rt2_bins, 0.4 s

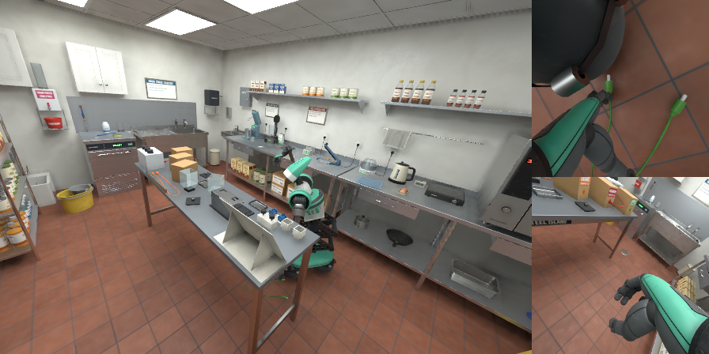R 468 -300 995, 3 14 -99, 98 -18 0, 31, tips 15 24 124, 24 70 125, 6 70 125, -10 40 66, -21 39 60. L 220 368 90, 30 67 -68, 18 66 73, 96, tips 15 36 106, 21 -129 107, 4 -130 108, -12 -131 104, -31 -125 83. Base. Camera 141 1698 1679, 19 -90 -38, -96 -25 9

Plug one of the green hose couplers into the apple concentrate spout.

0 128 128 128 128 128 128 172 128 128 128 128 128 128 128 128 128 128 128 128 128 128 128 110 124 128 128 133 185 0 128 128 128 128 128 128 128 128 128 128 128 128 128 128 128 128 128 128
